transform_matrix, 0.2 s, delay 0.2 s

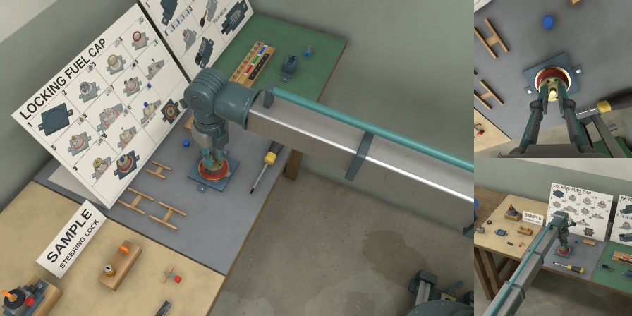R 793 -394 58, -1 -1 -100, -76 -64 1, 17. Base. Camera 748 157 828, -2 -58 -81, -100 2 1
matrix: 0.645 -0.764 -0.008 0.793 -0.764 -0.645 -0.012 -0.394 0.005 0.014 -1.000 0.058; gripper: 0.017
base: 0.000 0.000 0.000

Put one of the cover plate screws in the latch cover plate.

matrix: 0.506 -0.862 -0.007 0.801 -0.862 -0.506 -0.004 -0.475 0.000 0.008 -1.000 0.085
